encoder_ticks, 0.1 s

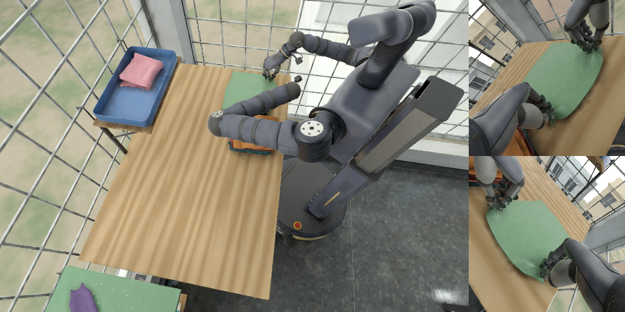R joints 34 43 -37 115 62 -74 -7, 482 -142 24, 0 0 -100, 58 81 0, 0, tips 14 37 125, 22 51 126, 3 52 125, -13 47 121, -28 49 109. L joints 72 20 -97 131 35 -108 112, 377 23 25, 0 1 -100, -99 -11 0, 0, tips 15 -39 125, 22 -52 126, 3 -52 126, -13 -47 121, -28 -49 109. Torso joints 619. Base. Camera -18 641 934, 32 -32 -89, -73 -68 -2
2433,2538,1624,3360,2749,1211,1971,0,14,37,125,22,51,126,3,52,125,-13,47,121,-28,49,109,2863,2275,948,3541,2445,815,3323,0,15,-39,125,22,-52,126,3,-52,126,-13,-47,121,-28,-49,109,619,0,0,2048

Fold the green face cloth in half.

2436,2536,1623,3358,2749,1208,1972,0,20,73,107,19,30,115,5,42,120,-13,46,121,-28,49,109,2862,2278,953,3541,2449,816,3326,0,20,-75,106,19,-31,117,5,-42,121,-13,-47,121,-28,-49,109,619,0,0,2048
